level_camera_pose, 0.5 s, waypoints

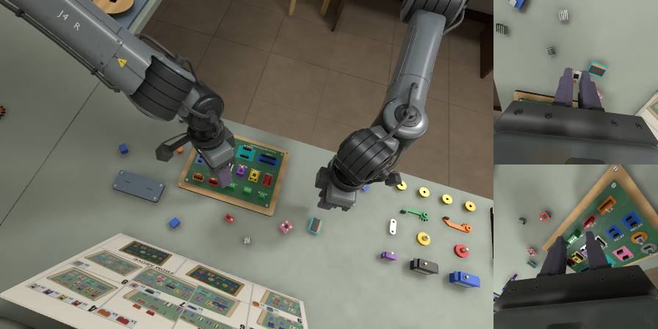R -8 630 288, 19 97 -17, -54 25 80, 34. L 227 638 238, 0 100 -1, -23 -1 -97, 15. Base. Camera 703, 7 89 45, 100 -8 0
R498657322519597483446525580034 L557659310500600499477499403015 B500500500

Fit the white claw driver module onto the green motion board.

R483659309540585464523528593034 L531657321500600500415500447000
